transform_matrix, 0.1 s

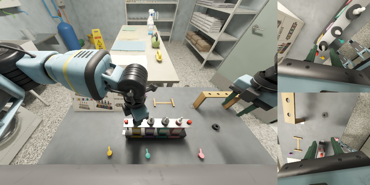R 383 -376 1019, 0 0 -100, -90 -43 0, 47. L 366 11 966, 1 -1 -100, -90 -44 0, 42. Base. Head 0 48. Camera 182 0 1334, 67 0 -74, 0 -100 0
right matrix: 0.428 -0.904 -0.003 0.383 -0.904 -0.428 -0.001 -0.376 -0.001 0.003 -1.000 1.019; gripper: 0.047
left matrix: 0.438 -0.899 0.005 0.366 -0.899 -0.438 -0.008 0.011 0.009 -0.001 -1.000 0.966; gripper: 0.042
base: 0.000 0.000 0.000
head: -0.001 0.838

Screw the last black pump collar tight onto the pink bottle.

right matrix: 0.451 -0.892 0.000 0.387 -0.892 -0.451 -0.001 -0.396 0.001 0.000 -1.000 0.974; gripper: 0.051
left matrix: 0.519 -0.855 0.002 0.367 -0.855 -0.519 -0.008 0.037 0.007 0.002 -1.000 1.004
